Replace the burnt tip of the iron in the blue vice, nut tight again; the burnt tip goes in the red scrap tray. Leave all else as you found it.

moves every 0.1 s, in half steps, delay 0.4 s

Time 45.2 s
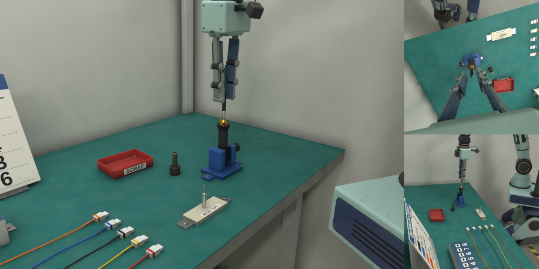C520 R511544440500600500436500423026e581441397

hold
R500500500500500500474
hold
hold
hold
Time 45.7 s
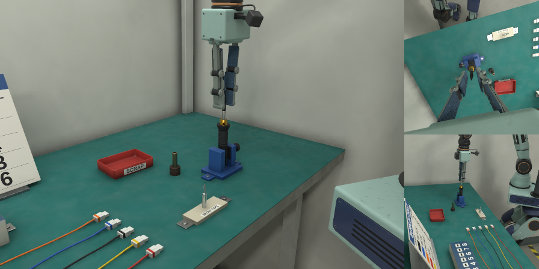C520 R511545440500600500436500423026e581441397

hold
hold
R500492500
R500478500
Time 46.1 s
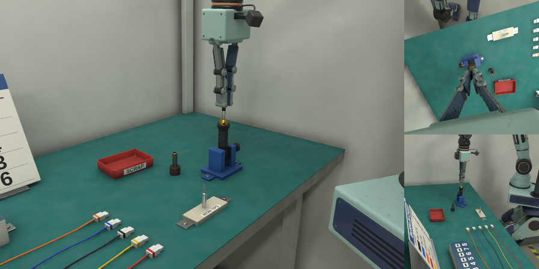C520 R511545440500600500436500423008e581441397

R500464500
R500454500
R487458501501500503500
R467472501505498504500
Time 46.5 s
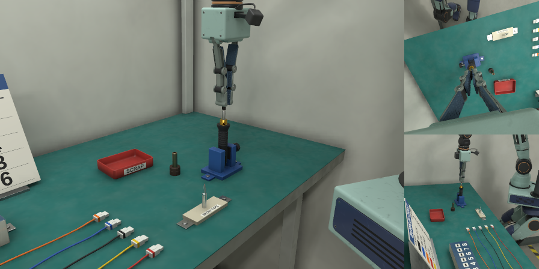C520 R511543440500600500436500423007e581441396

R441490501508496508500
R415504501513492516500
R404518500517490522500
R398528500519488528500
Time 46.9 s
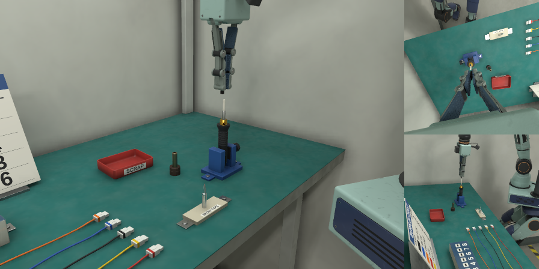C520 R510535440498600501436500423007e582440394

R400538501520488530500
R403542504522488531500
R407552504521488533500
R411560503519488532500
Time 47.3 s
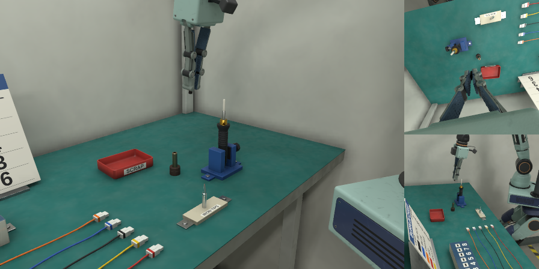C520 R491537440486599510441500419007e578442397

R424566504516488529500
R440570503512490523500
R462560501508494517500
R480544500504496511500
